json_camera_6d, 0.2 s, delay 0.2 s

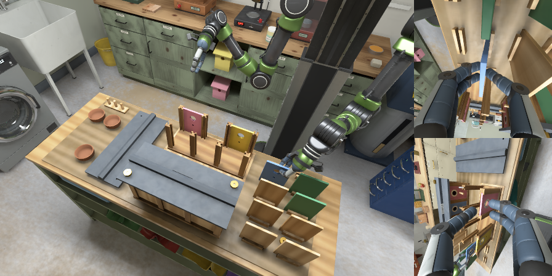R -57 -307 1018, -40 87 29, 12 -26 96, 21, tips 0 -20 145, 12 19 147, -12 19 147. L 305 123 916, -30 39 87, -44 75 -49, 5, tips 0 12 146, 12 -10 147, -12 -10 147. Base. Camera 936, 4 -62 -78
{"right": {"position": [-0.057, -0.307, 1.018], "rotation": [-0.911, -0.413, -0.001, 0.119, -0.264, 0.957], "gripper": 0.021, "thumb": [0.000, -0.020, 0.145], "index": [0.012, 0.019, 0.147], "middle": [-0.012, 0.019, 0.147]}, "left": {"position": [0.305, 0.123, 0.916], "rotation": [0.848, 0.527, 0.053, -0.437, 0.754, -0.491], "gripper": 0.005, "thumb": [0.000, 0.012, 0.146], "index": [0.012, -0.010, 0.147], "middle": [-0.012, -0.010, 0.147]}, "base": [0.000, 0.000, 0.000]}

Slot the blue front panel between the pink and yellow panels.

{"right": {"position": [-0.057, -0.307, 1.018], "rotation": [-0.911, -0.413, -0.001, 0.119, -0.264, 0.957], "gripper": 0.021, "thumb": [0.000, -0.020, 0.145], "index": [0.012, 0.019, 0.146], "middle": [-0.012, 0.019, 0.146]}, "left": {"position": [0.305, 0.112, 0.904], "rotation": [0.848, 0.527, 0.053, -0.437, 0.754, -0.491], "gripper": 0.000, "thumb": [0.000, -0.004, 0.138], "index": [0.012, 0.001, 0.142], "middle": [-0.012, 0.001, 0.142]}, "base": [0.000, 0.000, 0.000]}
